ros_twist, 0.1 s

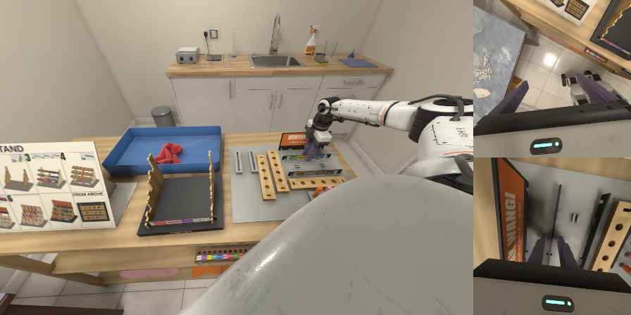R 365 -650 26, 0 0 -100, -83 55 0, 30. L 380 330 324, 0 0 -100, 0 -100 0, 128. Base. Head -37 45. Camera 135 -49 562, 56 -43 -71, -60 -80 0

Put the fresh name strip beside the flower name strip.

right_twist: {linear: {x: 0.000, y: 0.000, z: 0.000}, angular: {x: 0.00, y: 0.00, z: 0.00}}
right_gripper: {position: 0.002}
left_twist: {linear: {x: 0.000, y: 0.000, z: 0.000}, angular: {x: 0.00, y: 0.00, z: 0.00}}
left_gripper: {position: 0.128}
cmd_vel: {linear: {x: 0.000, y: 0.000}, angular: {z: 0.00}}
head: {pan: 0.00, tilt: 0.00}
